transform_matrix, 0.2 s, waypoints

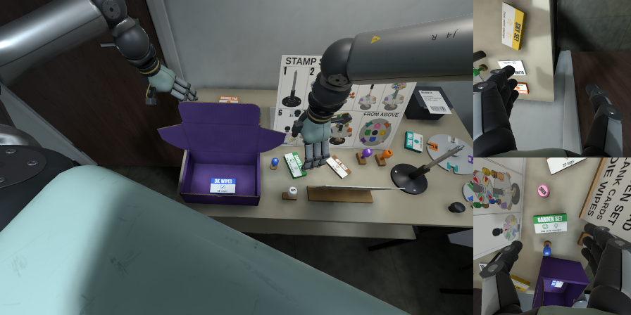R 514 -3 120, -1 -2 -100, -76 -65 2, 102, tips 0 -60 146, 23 59 147, 0 59 147, -23 59 147. L 497 437 138, 19 -9 -98, -26 95 -14, 116, tips 0 68 145, 23 -67 146, 0 -66 147, -23 -66 147. Base. Head 25 60. Camera 117 32 666, 45 21 -87, 42 -91 0
right matrix: 0.649 -0.761 -0.008 0.514 -0.761 -0.648 -0.022 -0.003 0.012 0.020 -1.000 0.120; gripper: 0.102; thumb: 0.000 -0.060 0.146; index: 0.023 0.059 0.147; middle: 0.000 0.059 0.147; ring: -0.023 0.059 0.147
left matrix: -0.946 -0.264 0.188 0.497 -0.284 0.954 -0.091 0.437 -0.155 -0.140 -0.978 0.138; gripper: 0.116; thumb: 0.000 0.068 0.145; index: 0.023 -0.067 0.146; middle: 0.000 -0.066 0.147; ring: -0.023 -0.066 0.147
base: 0.000 0.000 0.000
head: 0.437 1.044

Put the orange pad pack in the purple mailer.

right matrix: 0.648 -0.762 -0.008 0.513 -0.761 -0.648 -0.021 -0.003 0.011 0.019 -1.000 0.121; gripper: 0.105; thumb: 0.000 -0.062 0.145; index: 0.023 0.061 0.146; middle: 0.000 0.061 0.146; ring: -0.023 0.061 0.146
left matrix: -0.945 -0.285 0.162 0.520 -0.299 0.951 -0.072 0.425 -0.134 -0.116 -0.984 0.137; index: 0.023 -0.066 0.146; middle: 0.000 -0.067 0.147
